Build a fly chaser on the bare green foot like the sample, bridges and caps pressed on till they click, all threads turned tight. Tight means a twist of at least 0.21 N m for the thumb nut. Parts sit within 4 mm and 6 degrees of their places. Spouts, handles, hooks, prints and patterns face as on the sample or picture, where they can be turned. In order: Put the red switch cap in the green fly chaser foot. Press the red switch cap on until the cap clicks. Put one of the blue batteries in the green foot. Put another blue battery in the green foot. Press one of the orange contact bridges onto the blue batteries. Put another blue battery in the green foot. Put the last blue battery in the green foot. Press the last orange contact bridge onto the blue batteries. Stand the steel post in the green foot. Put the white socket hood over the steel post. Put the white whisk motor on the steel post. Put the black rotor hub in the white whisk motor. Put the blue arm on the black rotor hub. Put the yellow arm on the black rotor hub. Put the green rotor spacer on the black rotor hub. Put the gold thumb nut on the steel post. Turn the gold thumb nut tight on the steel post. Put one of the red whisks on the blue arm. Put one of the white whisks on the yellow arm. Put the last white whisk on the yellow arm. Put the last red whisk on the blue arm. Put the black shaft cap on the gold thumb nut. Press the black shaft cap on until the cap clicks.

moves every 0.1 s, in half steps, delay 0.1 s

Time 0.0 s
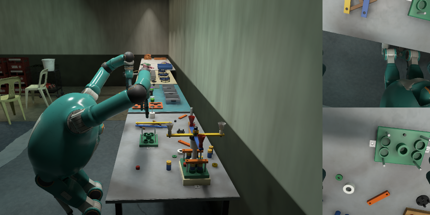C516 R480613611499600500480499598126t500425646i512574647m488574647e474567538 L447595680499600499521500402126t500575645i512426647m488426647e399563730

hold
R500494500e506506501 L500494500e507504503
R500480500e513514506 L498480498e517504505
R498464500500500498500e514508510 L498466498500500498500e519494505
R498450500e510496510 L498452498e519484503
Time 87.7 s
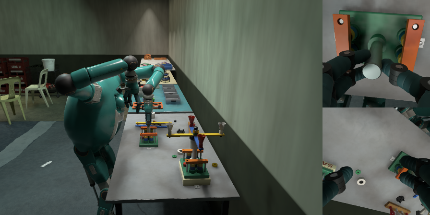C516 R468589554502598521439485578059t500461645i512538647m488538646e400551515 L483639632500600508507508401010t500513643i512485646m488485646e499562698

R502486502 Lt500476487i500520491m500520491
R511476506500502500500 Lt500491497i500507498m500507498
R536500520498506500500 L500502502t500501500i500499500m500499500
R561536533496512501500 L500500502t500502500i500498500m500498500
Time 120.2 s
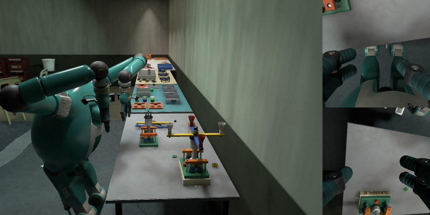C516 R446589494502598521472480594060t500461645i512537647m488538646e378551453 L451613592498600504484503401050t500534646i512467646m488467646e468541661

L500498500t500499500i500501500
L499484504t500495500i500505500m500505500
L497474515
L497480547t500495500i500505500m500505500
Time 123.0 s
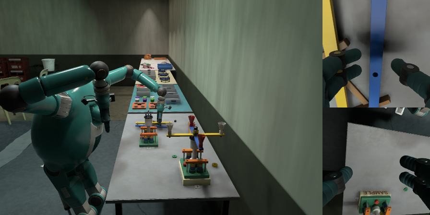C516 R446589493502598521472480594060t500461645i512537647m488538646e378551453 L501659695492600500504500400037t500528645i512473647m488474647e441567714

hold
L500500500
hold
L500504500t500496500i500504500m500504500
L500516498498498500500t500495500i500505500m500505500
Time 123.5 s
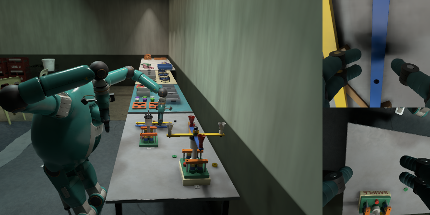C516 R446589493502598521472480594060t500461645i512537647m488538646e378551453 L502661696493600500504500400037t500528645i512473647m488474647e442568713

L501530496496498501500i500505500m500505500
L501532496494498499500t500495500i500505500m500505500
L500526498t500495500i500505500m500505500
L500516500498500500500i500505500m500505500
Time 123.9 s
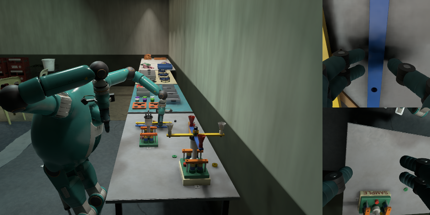C516 R446589493502598521472480594060t500461645i512537647m488538646e378551453 L502666695493600497506498400027t500522645i512478647m488479647e444570713

L498506500498500500500t500495500i500505500m500505500
Lt500495500i500504500m500505500
Lt500501500i500504500m500501500
Lt500499499i500501500m500502499
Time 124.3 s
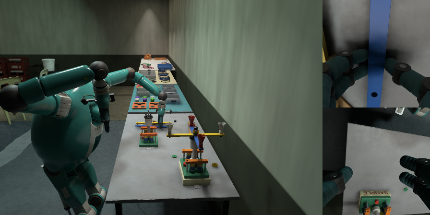C516 R446589493502598521472480594060t500461645i512537647m488538646e378551453 L502667695493600496506497400018t500518646i512483646m488483647e444571713

Lt500491496i500506498m500507497
L500502498t500482493i500511496m500513495
L498488498t500478490i500515494m500517493
L491470498500498500500
L475452495500488500500
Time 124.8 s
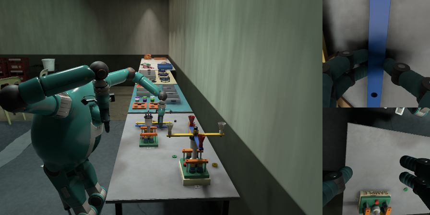C516 R446589493502598521472480594060t500461645i512537647m488538646e378551453 L502667695493600496506496400015t500516645i512484646m488484646e443571713

L460440491500476500500t500481491
L457442486500468498500
L460452481500466498500
L463458478502466500500
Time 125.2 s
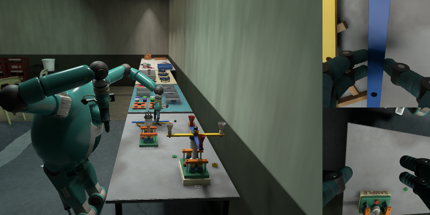C516 R446588493502598521472480594060t500461645i512537647m488538646e378551453 L495655693495600495521497402015t500516645i512484646m488484646e434564717

L465456478502464500500
L465456474500464500500
L466458472500464500500
L468458469502464500500
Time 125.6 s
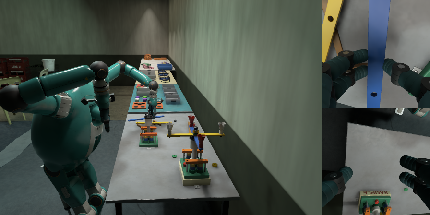C516 R446589493502598521472480594060t500461645i512537647m488538646e378551453 L487645688497600495546497411015t500516645i512484646m488484646e426559720

L471458467502464500500
L473458466500464500500
L475458464500464500500
L477458462502464500500
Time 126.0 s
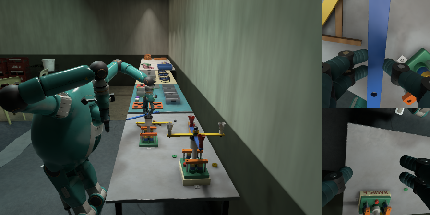C516 R446589493502598521472480594060t500461645i512537647m488538646e378551453 L480636681499600496569498427015t500516645i512484646m488484646e420557721

L479458461502464500500
L483458461500464500500
L484460458500464500500
L486460456502464502500
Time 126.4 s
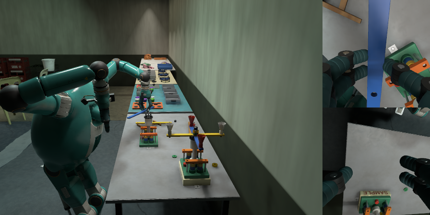C516 R446589493502598521472480594060t500461645i512537647m488538646e378551453 L475627673501600498586498448015t500516645i512484646m488484646e419555721

L490458455502464502500
L494460456500464502500
L494462454500464500500
L497462452502464500500e535484481
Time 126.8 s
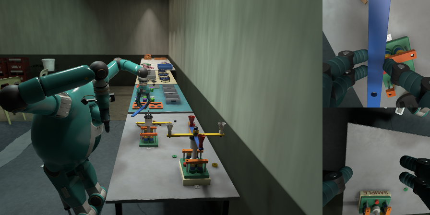C516 R446589493502598521472480594060t500461645i512537647m488538646e378551453 L472618663500600499596499473015t500516645i512484646m488484646e423554719

L501462449502464502500e542480476
L508464444500466502500
L511472441500470502500
L515482450500480500500
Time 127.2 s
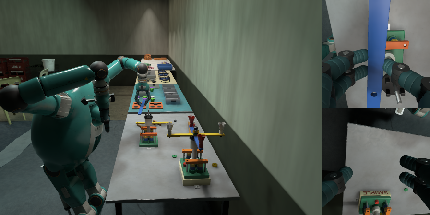C516 R446589493502598521472480594060t500461645i512537647m488538646e379551453 L472610652500600501600500500015t500516645i512484646m488484646e432550714

L514500465500490500500
L509504482
hold
hold
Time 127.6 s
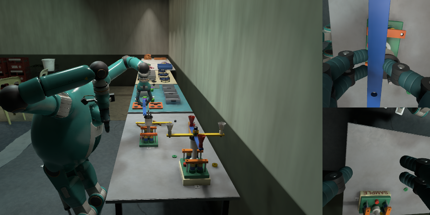C516 R446589493502598521472480594060t500461645i512537647m488538646e378551453 L475608644500600502600500509015t500516645i512484646m488484646e440549709

hold
L509504504498500500500
L520506507496500501500
L526506507494500503500
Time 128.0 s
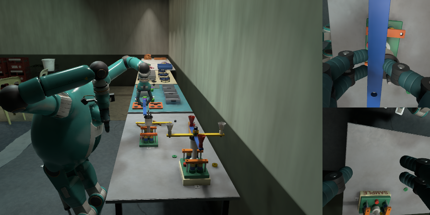C516 R446589493502598521472480594060t500461645i512537647m488538646e378551453 L476609644499600500600500509015t500516645i512484646m488484646e440550709

L524506508
L518508507496500501500
L511508504
L504512501
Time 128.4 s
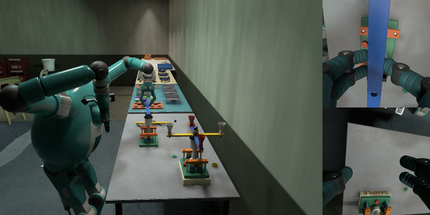C516 R446589493502598521472480594060t500461645i512537647m488538646e378551453 L481610646498600497600502509015t500516645i512484646m488484646e441551709

L502518500
hold
L500504500
hold
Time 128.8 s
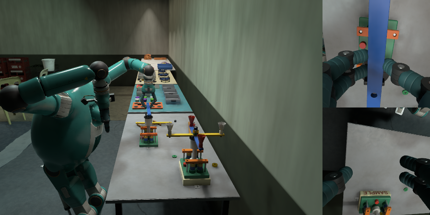C516 R446589493502598521472480594060t500461645i512537647m488538646e378551453 L482613646498600497600502509015t500516645i512484646m488484646e441552709

hold
L500492500
L496482501
L484476499502500502500
L471476497
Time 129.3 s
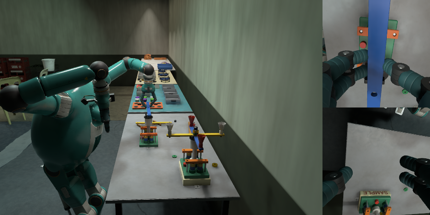C516 R446589493502598521472480594060t500461645i512537647m488538646e378551453 L481611646498600497600502509015t500516645i512484646m488484646e441551710

L471488497502502500500
L479500498502502500500
L490502500
L498500500500500502500
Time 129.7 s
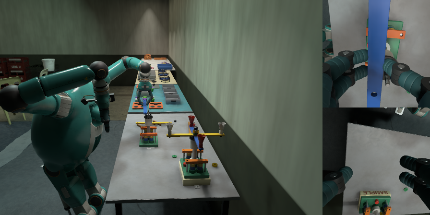C516 R446589493502598521472480594060t500461645i512537647m488538646e378551453 L476608645498600499600502508015t500516645i512484646m488484646e439550710

hold
hold
L510504500
L520508500498500502500
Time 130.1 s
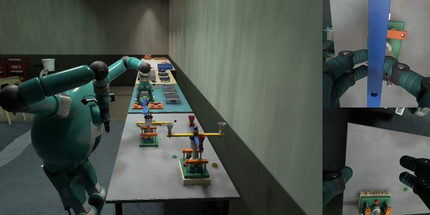C516 R446589493502598521472480594060t500461645i512537647m488538646e378551453 L475608645497600499600503508015t500516645i512484646m488484646e440550710

L524508500497500505500
L524508500497500505500
L518506499
L512508500498500500500
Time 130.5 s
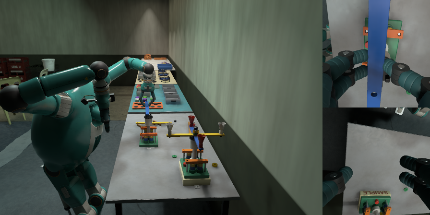C516 R446589493502598521472480594060t500461645i512537647m488538646e378551453 L480610645494600498599506508015t500516645i512484646m488484646e442551709

L506514501t500482492i500515494m500518493e500498500
L500518500
L498512500
L500504500
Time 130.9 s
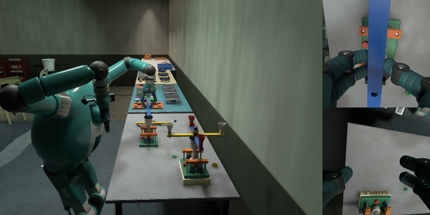C516 R446589493502598521472480594060t500461645i512537647m488538646e378551453 L482613645494600497599506508014t500516645i512484646m488484646e443551708

hold
hold
L500512500
L500526500
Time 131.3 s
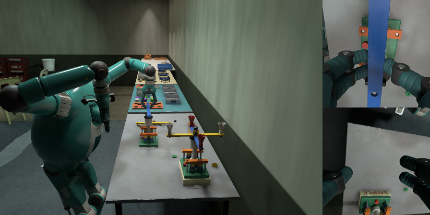C516 R446589493502598521472480594060t500461645i512537647m488538646e378551453 L482613645494600497599506508014t500516645i512484645m488484646e443552708

L500530500500500498500
L500528500
L498530500
L498528500
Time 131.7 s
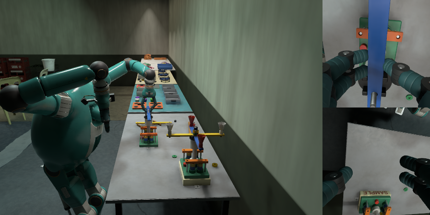C516 R446589493502598521472480594060t500461645i512537647m488538646e378551453 L482620645495600497600505508014t500516645i512484645m488484646e443553709

L500522500
L500516500498500498500
hold
L500502500
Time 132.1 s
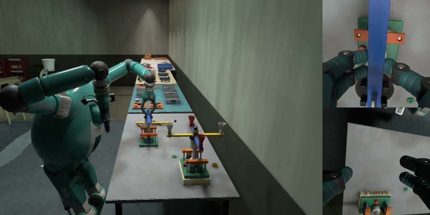C516 R446589493502598521472480594060t500461645i512537647m488538646e378551453 L482625645496600496600505508014t500516645i512484645m488484646e444555709

hold
hold
L500500500
hold
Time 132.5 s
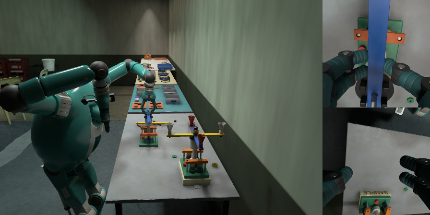C516 R446589493502598521472480594060t500461645i512537647m488538646e378551453 L482625645496600496600505508014t500516645i512484645m488484646e443555709

Lt500487495i500511496m500512495
Lt500496499i500503499m500504499
Lt500501500i500499500m500499500
Lt500502500i500498500m500498500
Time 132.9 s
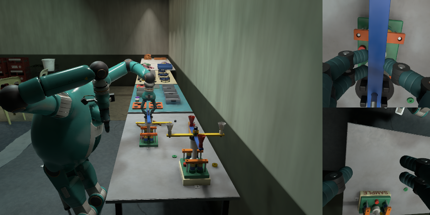C516 R446589493502598521472480594060t500461645i512537647m488538646e378551453 L482625645496600496600505508016t500517645i512484646m488484647e443555709

L500496500t500503500i500497500m500497500
L501482504t500504500i500496500m500495500
L499468514502496500500t500509500i500491501m500491500
L495464542502486500500i500493501
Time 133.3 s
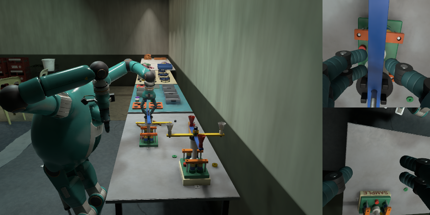C516 R446589493502598521472480594060t500461645i512537647m488538646e378551453 L482622646496600496600505509024t500521645i512480646m488480647e443555709

L494468568502474500500m500495500
L492478579500466500500
L493488574502464500500i500499500
L495494570502464500500
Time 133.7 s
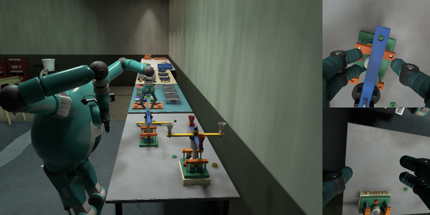C516 R446589493502598521472480594060t500461645i512537647m488538646e378551453 L480616660497600496596504529036t500527645i512474647m488474647e432553715

L495498570502462500500
L493500572502462500500
L493500572504462499500
L493502571504462499500
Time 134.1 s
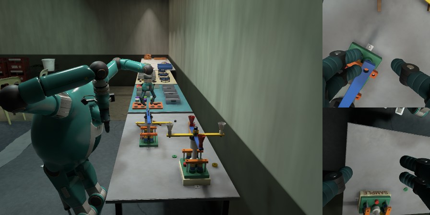C516 R446589493502598521472480594060t500461645i512537647m488538646e378551453 L479616676498600496584503555037t500528645i512474647m488474647e420554720

L493506571502462500500
L495514570502464500500
L494522568502464500500
L495532562502464500500
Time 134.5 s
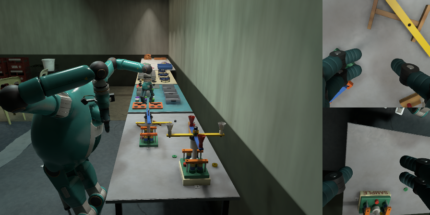C516 R446589493502598521472480594060t500461645i512537647m488538646e378551453 L478618691499600498565502576037t500528645i512474647m488474647e411554723

L494542556502462502500
L495550548502462502500
L495556542502464500500
L496560533502464500500
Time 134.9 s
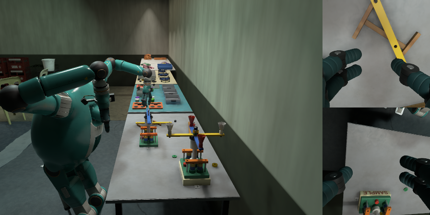C516 R446589493502598521472480594060t500461645i512537647m488538646e378551453 L477627703499600499541502591037t500528645i512474647m488474647e407554723

L497564525502462500500
L497568519502462500500
L499572514502464500500
L498576511502466502500
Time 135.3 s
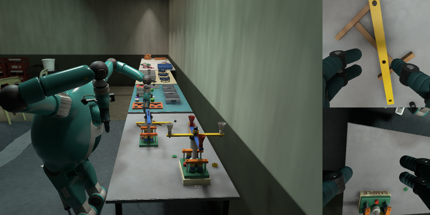C516 R446589493502598521472480594060t500461645i512537647m488538646e378551453 L476642708499600500513500599037t500528645i512474647m488474647e409555723

L497578507500470502500
L498564502500482500500
L500544502500492498500
L500520500
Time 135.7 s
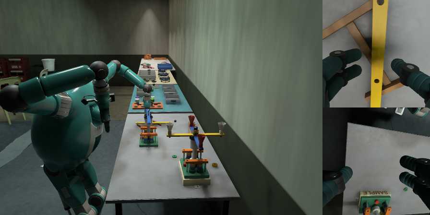C516 R446589493502598521472480594060t500461645i512537647m488538646e378551453 L476657710498600500495500600037t500528645i512474647m488474647e415558723

L498506500500500500500
hold
L500500500
L502502500t500496500i500505500m500505500
L502516502
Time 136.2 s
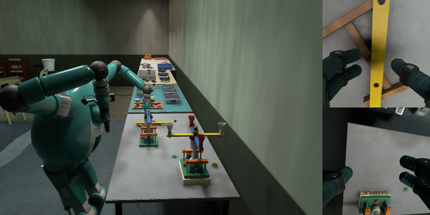C516 R446589493502598521472480594060t500461645i512537647m488538646e378551453 L476659710498600500494500600037t500528645i512474647m488474647e416559723

L503528506t500496500i500505500m500505500
L503532504t500496500i500505500m500505500
L500526502t500496500i500505500m500505500
L500514500t500496500i500505500m500505500
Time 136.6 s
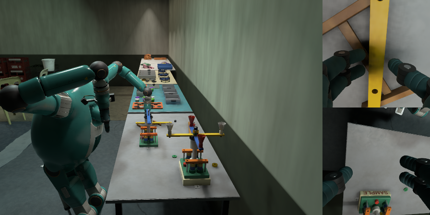C516 R446589493502598521472480594060t500461645i512537647m488538646e378551453 L477664710498600500494500600027t500523645i512479647m488479647e419561723

Lt500496500i500505500m500505500
Lt500496500i500505500m500505500
Lt500496500i500505500m500505500
Lt500496499i500504499m500504499
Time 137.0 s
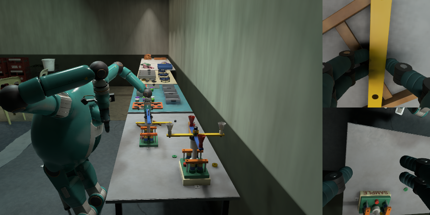C516 R446589493502598521472480594060t500461645i512537647m488538646e378551453 L477665710498600500494500600017t500519646i512484647m488484647e420562723

Lt500488495i500509496m500509496
Lt500480491i500515493m500515493
L500494502t500479490i500515493m500516493
L500478500t500479490i500516493m500516493
L502458500500506500500
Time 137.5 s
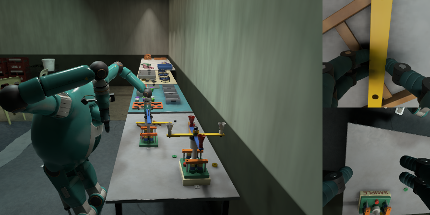C516 R446589493502598521472480594060t500461645i512537647m488538646e378551453 L477665711498600500494500600015t500518645i512486646m488486646e420561723

L502440498500518500500
L502434498500528500500t500480491
L501442496500534500500
L501452496500538500500
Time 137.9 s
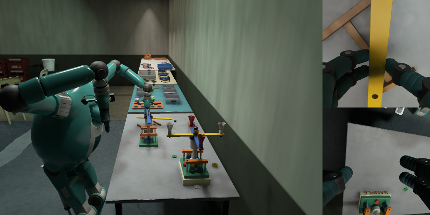C516 R446589493502598521472480594060t500461645i512537647m488538646e378551453 L477653710499600500506500600014t500517645i512486646m488486646e414558723

L501458496500538500500
L503460495500536500500
L503460495500536500500
L503460493500536500500
